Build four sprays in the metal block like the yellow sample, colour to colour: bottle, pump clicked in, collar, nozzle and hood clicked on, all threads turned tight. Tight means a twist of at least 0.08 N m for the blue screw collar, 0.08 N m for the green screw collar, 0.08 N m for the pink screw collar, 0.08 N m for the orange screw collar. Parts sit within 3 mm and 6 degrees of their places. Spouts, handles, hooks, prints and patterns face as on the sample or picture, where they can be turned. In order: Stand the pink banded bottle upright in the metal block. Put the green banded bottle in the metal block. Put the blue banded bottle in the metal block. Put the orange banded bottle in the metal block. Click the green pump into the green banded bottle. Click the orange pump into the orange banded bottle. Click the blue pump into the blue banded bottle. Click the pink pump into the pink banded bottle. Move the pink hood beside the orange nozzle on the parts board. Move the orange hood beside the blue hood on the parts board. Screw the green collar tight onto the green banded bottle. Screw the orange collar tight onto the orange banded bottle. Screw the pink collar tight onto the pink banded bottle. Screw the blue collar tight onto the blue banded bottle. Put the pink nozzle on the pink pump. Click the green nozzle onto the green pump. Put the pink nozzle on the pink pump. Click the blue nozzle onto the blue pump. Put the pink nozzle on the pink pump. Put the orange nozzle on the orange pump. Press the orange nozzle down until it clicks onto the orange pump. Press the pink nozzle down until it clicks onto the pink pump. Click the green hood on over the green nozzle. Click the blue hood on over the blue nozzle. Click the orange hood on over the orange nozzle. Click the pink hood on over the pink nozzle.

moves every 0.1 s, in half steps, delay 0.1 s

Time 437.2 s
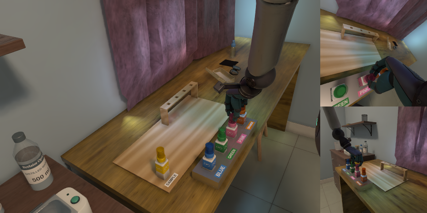C532 R552626429500600500488500599018t515530624i524563625m506562625r490540563l479539557e551495367

R502490501
R504488501t500510498r500500497
R502490501m500494498r500500497l500500498
R504492501
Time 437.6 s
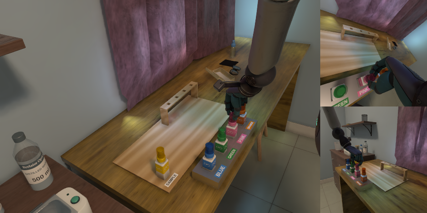C532 R552625429500600500488500599018t515529624i523562625m506561625r490540560l479539555e552494366

R502496501
Rt501511497i500495499r499501498l500501498
hold
hold
hold
